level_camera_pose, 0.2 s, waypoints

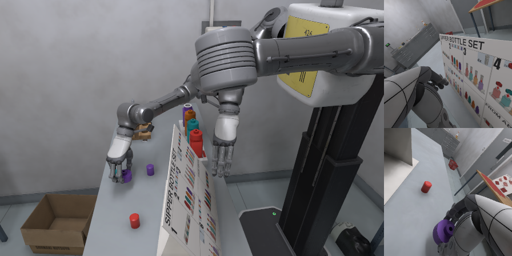R -251 626 709, 0 100 0, -35 0 -94, 44, tips 14 20 134, 25 80 135, 7 80 135, -11 47 60. L 90 488 624, 0 100 1, 18 -1 98, 104, tips 9 10 133, 25 -112 135, 6 -113 135, -11 -113 131. Base. Camera 696, 0 51 86, 100 -1 0
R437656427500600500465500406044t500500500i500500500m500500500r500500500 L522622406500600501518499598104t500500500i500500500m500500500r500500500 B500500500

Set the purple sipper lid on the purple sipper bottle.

R437656428500600500465500406030t498517497i499492499m500492498 L523622407500600500518500598104 B502511486
